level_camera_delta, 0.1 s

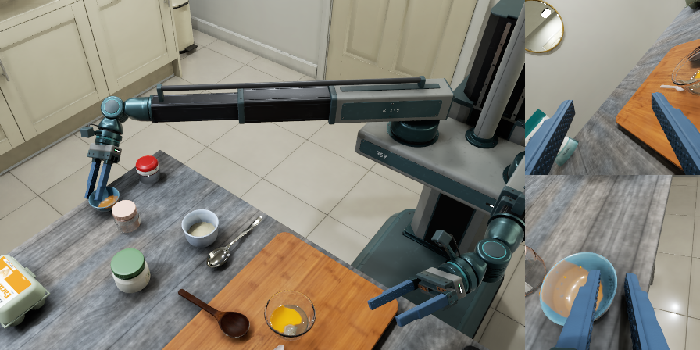R -452 892 849, -20 59 -78, -88 24 41, 25. L 221 758 432, -90 3 -43, -32 63 71, 80. Camera 920, 0 69 72, 100 1 0

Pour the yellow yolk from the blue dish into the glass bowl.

R500500500500500500511 L500500500500500500500
